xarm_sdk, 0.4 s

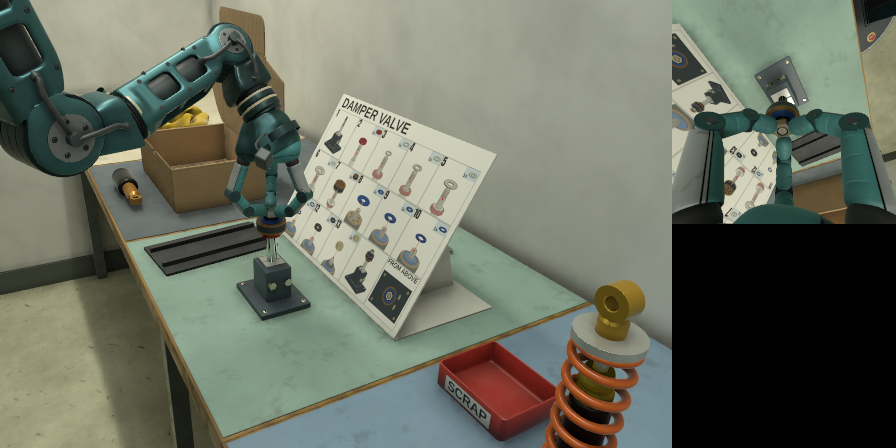R 451 68 148, 0 0 -100, -53 85 0, 15, tips 0 -17 135, 13 7 135, -14 8 135. Base. Camera 128 -654 501, 47 77 -42, 86 -51 3
arm.set_servo_cartesian([450.6, 67.9, 147.5, 179.8, 0.0, -148.2])
arm.set_gripper_position(88)
arm.move_thumb(0.0, -17.4, 135.2)
arm.move_index(12.9, 7.4, 134.7)
arm.move_middle(-13.6, 7.8, 135.4)
base.move(0.0, 0.0, 0.0)

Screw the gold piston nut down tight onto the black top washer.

arm.set_servo_cartesian([450.0, 67.6, 147.6, 179.9, 0.1, -130.1])
arm.set_gripper_position(122)
arm.move_thumb(0.0, -20.6, 135.4)
arm.move_index(15.1, 8.6, 134.8)
arm.move_middle(-16.0, 9.1, 135.7)
